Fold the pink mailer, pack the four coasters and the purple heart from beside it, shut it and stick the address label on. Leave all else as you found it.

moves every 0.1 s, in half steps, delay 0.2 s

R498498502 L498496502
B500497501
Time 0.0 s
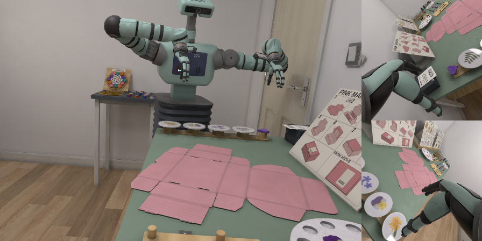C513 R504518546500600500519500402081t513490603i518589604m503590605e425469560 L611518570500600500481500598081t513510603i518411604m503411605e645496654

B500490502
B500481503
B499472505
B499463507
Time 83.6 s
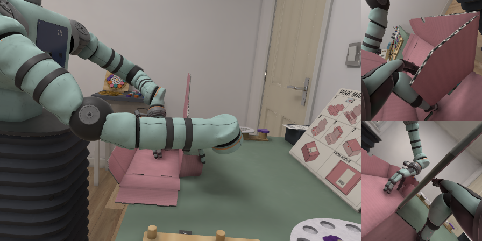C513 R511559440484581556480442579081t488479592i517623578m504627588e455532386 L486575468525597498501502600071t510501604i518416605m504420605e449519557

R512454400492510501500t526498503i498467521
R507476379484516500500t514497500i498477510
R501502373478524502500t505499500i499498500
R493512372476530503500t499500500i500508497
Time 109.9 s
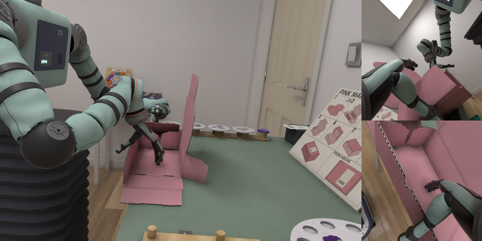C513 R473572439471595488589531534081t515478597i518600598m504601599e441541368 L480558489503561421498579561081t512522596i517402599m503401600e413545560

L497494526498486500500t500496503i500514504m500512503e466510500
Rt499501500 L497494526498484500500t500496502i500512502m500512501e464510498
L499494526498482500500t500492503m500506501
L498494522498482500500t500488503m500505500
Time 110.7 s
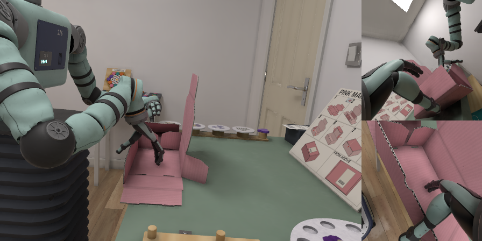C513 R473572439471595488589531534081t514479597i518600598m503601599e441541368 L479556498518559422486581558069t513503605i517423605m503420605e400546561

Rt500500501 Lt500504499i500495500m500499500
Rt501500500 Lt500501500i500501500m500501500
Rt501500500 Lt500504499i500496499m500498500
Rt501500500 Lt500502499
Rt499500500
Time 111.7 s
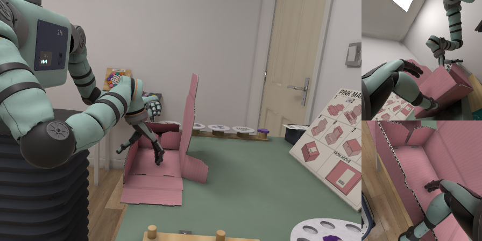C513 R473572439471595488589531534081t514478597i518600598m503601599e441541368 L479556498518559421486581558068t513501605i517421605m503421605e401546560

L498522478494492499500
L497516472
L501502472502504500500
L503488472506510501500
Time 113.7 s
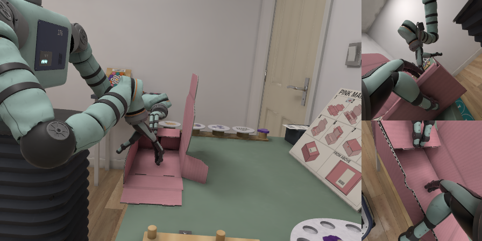C513 R473572439471595488589531534081t514478597i518600598m503601599e441541368 L480565476502581442498558581069t512502605i517421605m503420605e420544557

L500498496504500502500t501500500i500506500m500505500
L499498494506500501500
L500498496508500499500i500506500m500505500
L500498500508500499500t500499500i500506500m500505500
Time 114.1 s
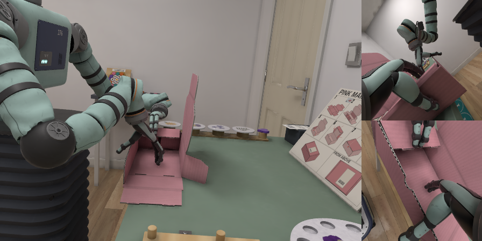C513 R473572439471595488589531534081t514478597i518600598m503601599e441541368 L480565476501583444498556583067t513504604i517425605m503424605e421543557

L500498502512500501500i500501500m500505500
L500500502518500500500t500492501i500504500m500502500
Rt501500500 L500506500528500501500t500491501i500505500
L500512498534500500500
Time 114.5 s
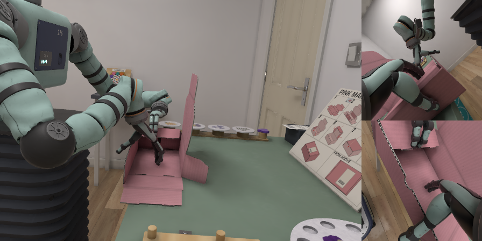C513 R473572439471595488589531534081t514478597i518600598m504601599e441541368 L480565476501588452498548588063t513502604i517427605m503426605e423541559

L500516498534500500500m500503500
L500518500534500502500
L500518502532500501500
L501516506528500501500
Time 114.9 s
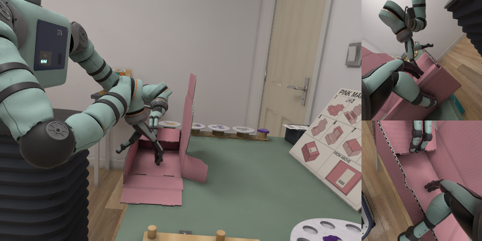C513 R473572439471595488589531534081t515478597i518600598m504601599e441541368 L480567476500597475497525597057t513495605i517426605m503425605e431534561

L500510504524500501500t500497500i500507500m500505500
Rt499500500 L500502502522500500500i500507500
L500498502516500500500t500497500i500506500m500504500
Rm501499501 L500498502510500501500t500496500i500506500m500504500
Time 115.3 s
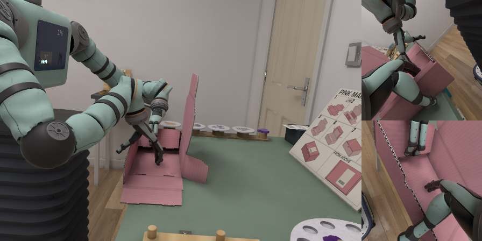C513 R473572439471595488589531534081t516478597i518600598m504601599e441541368 L480570477500600493497507600050t513493605i517431605m503430605e437531560

Li500506500
Lt500496500i500506500m500503500
R500498500500500500500 L500498500t500496499i500506499m500504499
Lt500495499i500507499m500505499
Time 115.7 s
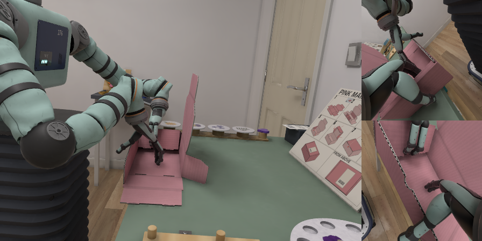C513 R473572439471595488589531534081t515478597i518600598m504601598e441541368 L480570478500600498497502600042t513489605i518435605m503434605e439529559

Lt500495499i500507499m500505499
Rm499500500 Li500506500m500504500
Lt500495499i500506499m500504500
Lt500493499i500506499m500504500
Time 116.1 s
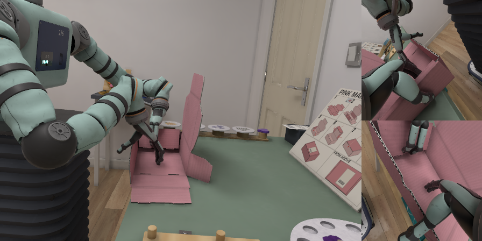C513 R474572439472595488589531534081t515478597i518600598m504600599e441541368 L481570478500600498497502600033t513485604i518441605m503439604e439529560

Rm499500500 Lt501492499i500507499m500504500
Lt501490499i500507499m500504500
R496502498500500502500 L498498498502500500500t501489498i500507499
R494510497499500506500 L496496500506500499500t501488498i500507499m500504500
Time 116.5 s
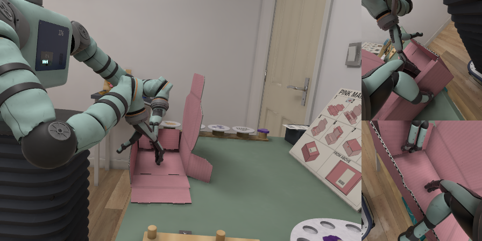C513 R474572439471595488589531534081t515478597i518600598m503600599e441541368 L481570478500600497497503600026t513482604i518445605m503443604e439529560

R492514497499498508500 L496496502t501486497i500507499m500504499
L498496502498500498500t501486497i500508498m500505499
R494512497 L498494502490500499500t502486496i499509497m500504499
L498494504486500499500t502485496i499510497m500504499
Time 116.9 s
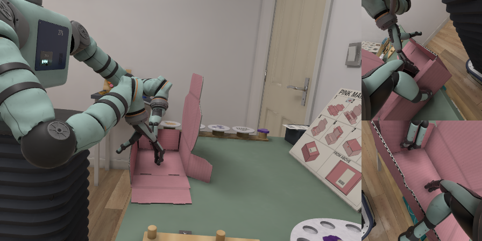C513 R473572439471595488588532535081t515478597i518600598m502602597e441541368 L480570479501600498497502600016t513477604i518449605m503449604e438529560

R494512497499500508500 L498496504486500499500t502484496i499511497m500504499
Rt501500501m502498503 L498494502486502499500t502484495i500512496m500505499
L500494502484500500500t502483495i500514496m500506499
Rt501500500 L500494504480500500500t502482494i499515495m500506498
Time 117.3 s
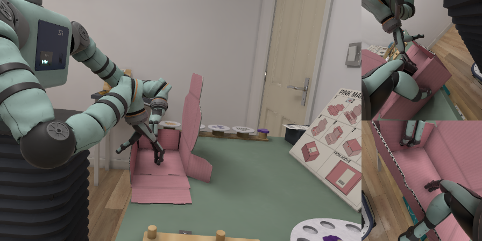C513 R473572439470595488588532535081t515478597i518600598m503602597e441541368 L480570480501599488498512599012t513475604i517450605m503450604e434531562

L498494504478500500500t502481493i499515494m501506497
Rm502497504 L498494504478500500500t502479492i499516493m501507497
Rt499501500 L500494502482500500500t503478492i499516493
Rm502496504 L500494500490500499500t502478492i496516493m500507498
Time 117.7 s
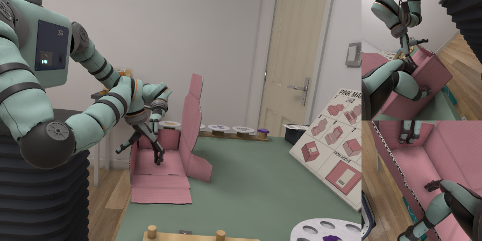C513 R473572439471595488588531535081t515478597i518600598m503602598e441541368 L480569480501596471497529596006t514472603i522454605m504454603e428534563

Lt501476490i494515493
Li493516492
Lt502475489i494517491m500506497
R494496497t499497499i500503498m502499501
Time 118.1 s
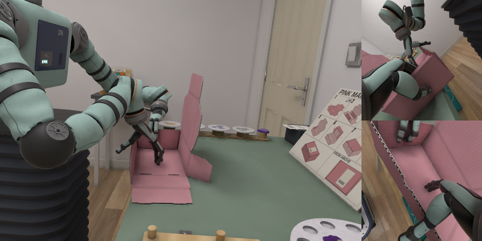C513 R473572439471595488589531534081t515478597i518600598m503602598e441541368 L480569480501595468498532595005t514472604i517455605m504455604e427535563

R488452499m502500501 Lt502480492i499514493m500505497
R493416509499490508500t499497499 Lt501485494i498511495m500504498
R512414523499468506500t499499499m499502498e559450524 Lt501488496i499510496m500503498
R532430533497448506500m499502497e550460539 Lt501490497i500508497
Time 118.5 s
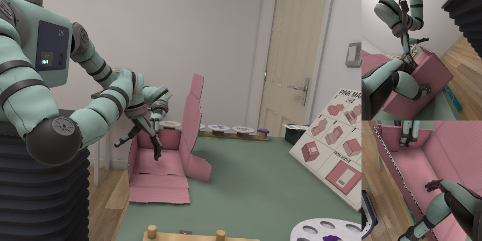C513 R473561440469594486585534540081t513475596i518603596m505602599e447536368 L481569480501595468498532595005t513472603i516455605m503455604e427535563

R540450536499440506500e541472546 Lt501491497m501502499
R542464536499436506500m499501499e531480551 Lt501492498i500507497
R542472534499436506500e528484555
R542474538500438504500e527480562 L498496498t500493498m500502499
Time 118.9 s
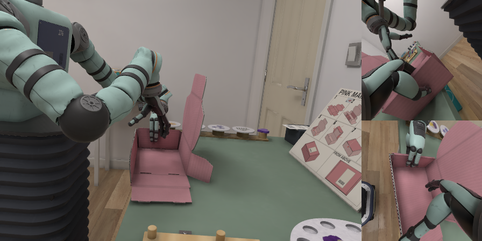C513 R481552447473592472561539569081t513475595i518603596m504603597e457529378 L480569480501595468498532595006t513473604i517454605m504454604e427535563

R541474548500438504500e526476572 Li499506498
R535482561498444504500e524470580
R520506574500466502500e520468572
R507520570500484498500e514472553
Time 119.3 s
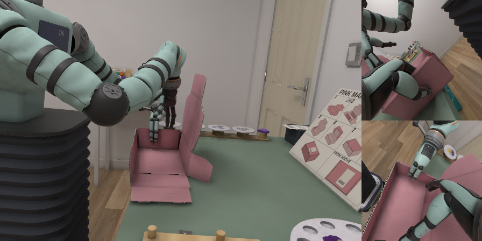C513 R490547458484591461521542588081t513475595i518603596m503603597e463522394 L480569480501595468498532595007t513473604i517454605m504454604e427535563

R502512536e507484525
hold
hold
hold
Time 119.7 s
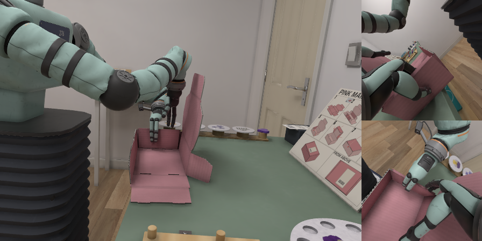C513 R492550468487591460515542589081t513475595i518603596m503603597e465518401 L480569480501595468498532595007t513473604i517454605m504454604e427535563

hold
hold
R496496498 L496496498
R496496496
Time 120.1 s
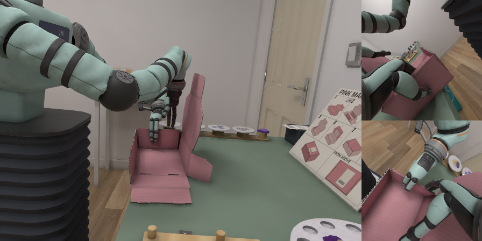C513 R492550468488591460516542590081t513475595i518603596m503603597e464518401 L480569480501595468498532595007t513473604i517454605m504454604e427535563

hold
hold
hold
Lt501490497i500509496m500504498
Lt502480492i500515492m500507496
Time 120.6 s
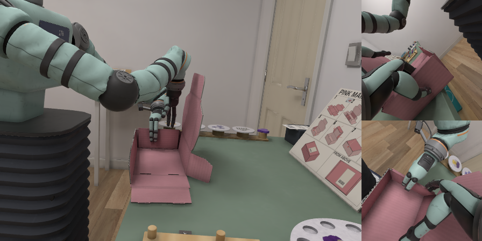C513 R491550467488591460516542590081t513475595i518603596m503603597e464518400 L480569480501595468498532595007t513473604i517454605m504454604e427535563

Lt504470485i499522488m501511494
Lt503470485
Lt503470485
Lm499511494
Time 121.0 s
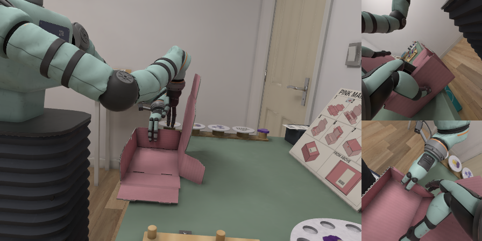C513 R491550467488591460516542590081t513475595i518603596m503603597e464518400 L480569480501595468498532595004t513471603i519456604m506454604e427535563

Li498521489
hold
hold
hold
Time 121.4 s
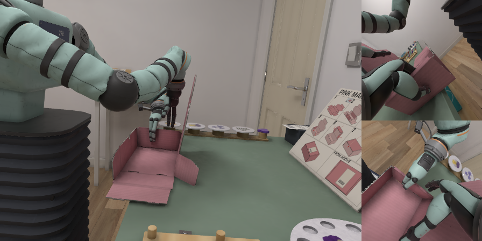C513 R491550467488591460516542590081t513475595i518603596m503603597e464518400 L480569480501595468498532595004t512471603i518456605m508455604e427535563

R489500491502518500500 Lt506470485m496512493
R482502486502534500500
R487506487500524500500
R495512492
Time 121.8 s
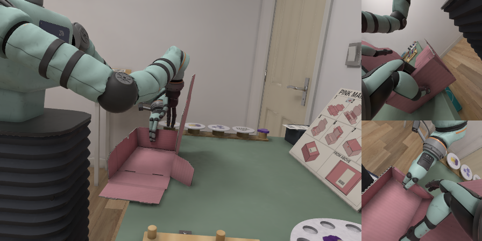C513 R490551466483591463527541587081t513475595i518603596m503603597e464520397 L480569480501595468498532595004t512472603i518457605m508455604e427535563

R498514496 Lt508470485m496513492
R498514496
R497518492
R499520488m500503501 L500498500
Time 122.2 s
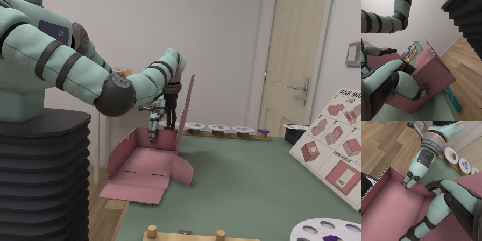C513 R489553466482592465530539587081t513475595i518603596m504602596e463521396 L480569480501595468498532595004t512472603i518457605m507455604e427535563

R499524488 L500498500
R499526488 L500500500
R499528488
R499530490m498502503
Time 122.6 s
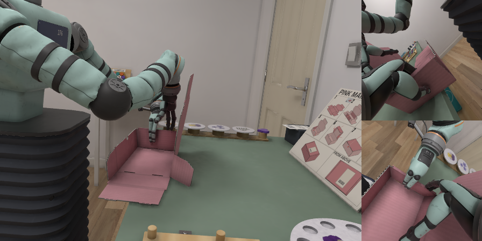C513 R489553465484593467531536588081t513475595i518603596m505603594e462523394 L480569480501595468498532595004t512472603i518457605m507455604e427535563

Rm498502504
Rm497502505 Lt509470484m497514491
hold
Rm497501506
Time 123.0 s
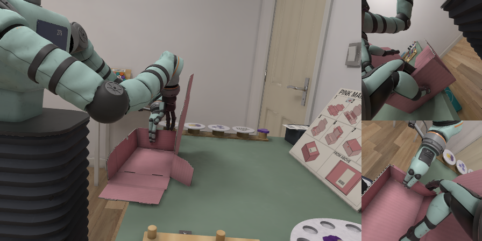C513 R489554464485594469531534589081t513475595i518603596m505604594e461524393 L480569480501595468498532595004t512472603i518456605m507454604e427535563

Rm496501506 Lt509473487i498518489m499513492
Rm496501505 L502500498t509477490i499516491m499511493
Lt509480492i499514493m500510494
Rm496501504 L502500500t509482493i499512494m501508496
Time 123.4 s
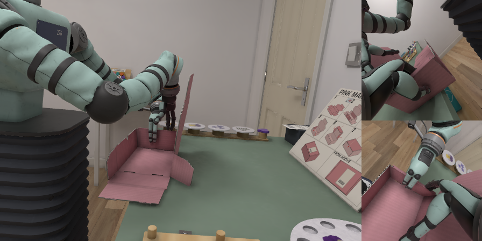C513 R489554465485594470531533589081t513475595i518603596m504604596e461524393 L480569480501595469498531595004t512472603i518457604m503454604e427535563

Lt509483494i500511495m499508495
Rm496501504 Lt508484495m499508496
R501532492 L502502500t508485495i499510496m500507496
hold
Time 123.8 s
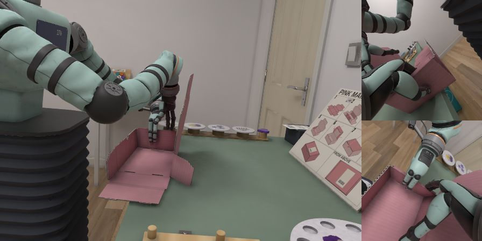C513 R489554465486594470531533589081t513475595i518603596m504604596e461525393 L480569480501595469498532595005t512473604i517456605m504454604e427535563

R501534490m495501504 L502504500t507486496i500509496m500506497
hold
hold
hold
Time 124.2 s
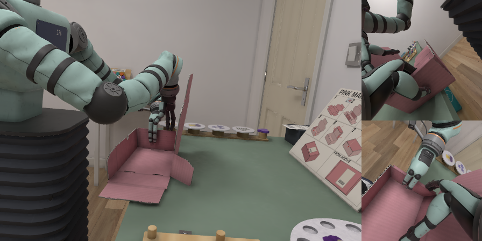C513 R489554464486594470531533589081t513475595i518603596m504605596e461525393 L480570480501595468498532595005t512472604i518456605m504454605e427536563

Lt505490497i500507497m500505497
Lt502497499i500502499m500502499
Rm495500504 Lt500501500i500499500m500499500
Rm495499503 Lt500501500m500499500
Lt500502500i500498500m500498500
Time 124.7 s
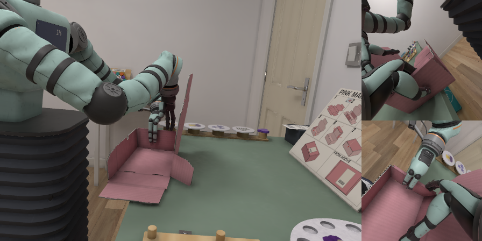C513 R489554464486594470531533589081t513475595i518603596m504605597e461525393 L480570480501595469498532595007t512473604i518455605m503453605e427536563

Lt500502500i500498500m500498500
Lt501505500i500492500m500493500
Lt501511500i500485500m500487500
Li500485500m500487500
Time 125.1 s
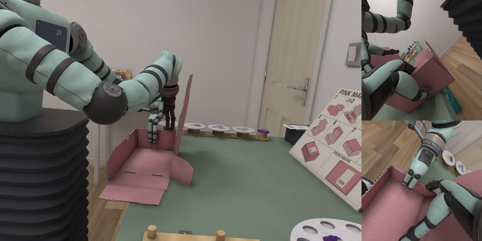C513 R489554464486594470531533589081t513475595i518603596m503604596e461525393 L479570480501595468498532595012t512476604i518453605m503451605e427536563

Lt500506500
hold
hold
hold
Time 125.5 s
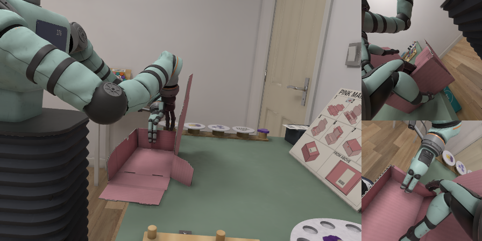C513 R489554464486594470531533589081t513475595i518603596m503604596e461525393 L479570480501595468498532595035t512485604i518438605m503437605e427536563

hold
hold
Rm496500504
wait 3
L504500500
L506502499
L508502499
Rm497500504
hold
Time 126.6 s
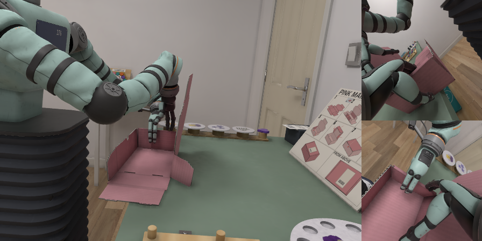C513 R489554464486594470531533589081t513475595i518603596m503604596e461525393 L480570480501595468498532595036t512485604i518437605m503437605e427536562

L504500502
hold
R503526494
R504518496
R502508498 L504500500
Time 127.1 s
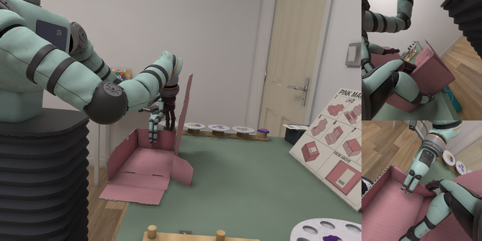C513 R489554464486594470531533589081t513475595i518603596m503604596e461525393 L480570480501595468498532595036t512485604i518437605m503437605e427536562

R502498500
R502488498e510480517
R499476494m496501500
R495472492m499500499
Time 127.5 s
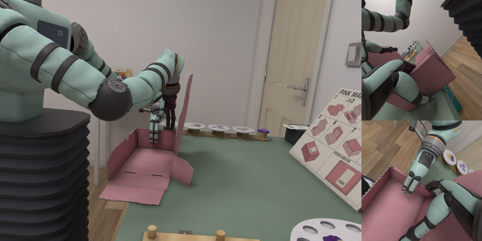C513 R489552465483593466530538588081t513475595i518603596m503603600e463522395 L481571480501595468498532595036t512485604i518437605m503437605e427536562

R495482494m502500497
Rm503500497
hold
hold
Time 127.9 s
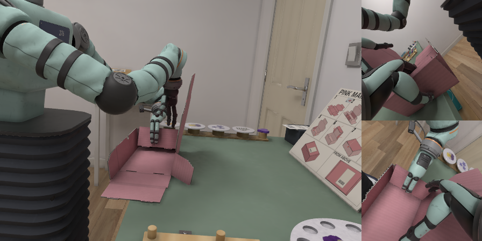C513 R489548464482591463530541586081t513475595i518603596m502603598e465519395 L481570480501595468498532595037t512486604i518437605m503436605e427536563

R498498498 Lt501499501m500501501
Lt501498501
L498496498506504499500
L496494500512510499500
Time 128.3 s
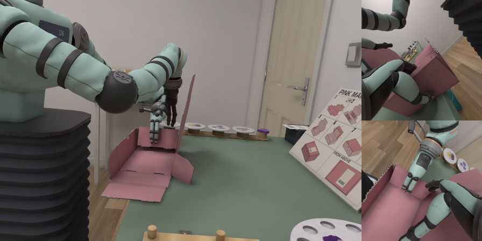C513 R489548464481591463530541586081t513475595i518603596m503604597e465518395 L481570480501595468498532595037t513486605i518437605m503436605e427536563

L496494500514514501500
L496492500514512501500m501501499
L496494500512510499500t500499499
L498494500510508499500
